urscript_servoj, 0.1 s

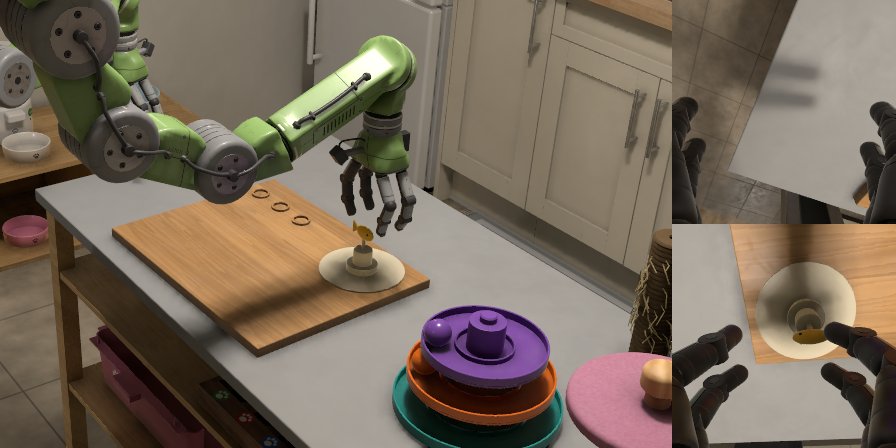R joints 13 20 32 61 118 150 29, 574 -315 139, 0 0 -100, 24 97 0, 62, tips 18 -39 146, 18 39 147, -18 39 146, -18 -39 146. L joints 10 8 45 55 126 140 -143, 555 284 110, 0 0 -100, 20 -98 0, 126, tips 18 74 147, 18 -74 147, -18 -74 147, -18 74 147. Torso joints 731. Base. Camera -675 -1271 982, 67 56 -48, 66 -75 5
servoj([0.2324, 0.3418, 0.5647, 1.0730, 2.0649, 2.6106, 0.5024]) # right
rq_move(130) # right
set_thumb([0.018, -0.039, 0.146]) # right
set_index([0.018, 0.039, 0.147]) # right
set_middle([-0.018, 0.039, 0.146]) # right
set_ring([-0.018, -0.039, 0.146]) # right
servoj([0.1819, 0.1417, 0.7895, 0.9659, 2.2062, 2.4348, -2.4900]) # left
rq_move(0) # left
set_thumb([0.018, 0.074, 0.147]) # left
set_index([0.018, -0.074, 0.147]) # left
set_middle([-0.018, -0.074, 0.147]) # left
set_ring([-0.018, 0.074, 0.147]) # left
set_torso([0.731])
set_base([0.000, 0.000, 0.0000])

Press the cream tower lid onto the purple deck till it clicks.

servoj([0.1826, 0.3751, 0.5054, 1.0775, 2.1177, 2.5549, 0.5462]) # right
set_thumb([0.018, -0.039, 0.147]) # right
set_middle([-0.018, 0.039, 0.147]) # right
set_ring([-0.018, -0.039, 0.147]) # right
servoj([0.1819, 0.1407, 0.7905, 0.9665, 2.2060, 2.4359, -2.4906]) # left
